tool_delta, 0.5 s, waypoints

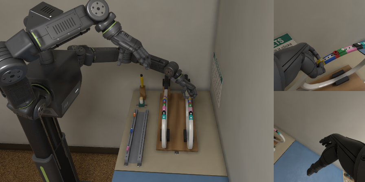R -41 375 720, 0 100 0, 98 0 -22, 81, tips 13 -10 103, 18 89 104, 3 90 105, -11 90 102, -24 88 86. L 235 830 1114, 0 94 -35, -100 4 9, 3, tips 15 -27 91, 15 -48 92, 5 -38 53, -9 -36 47, -18 -35 43. Base. Camera 1097, -4 56 83, 100 8 0

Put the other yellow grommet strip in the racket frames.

L500500500500500500508t499507500i499493500m500500501r500501500l500500500 B500500500
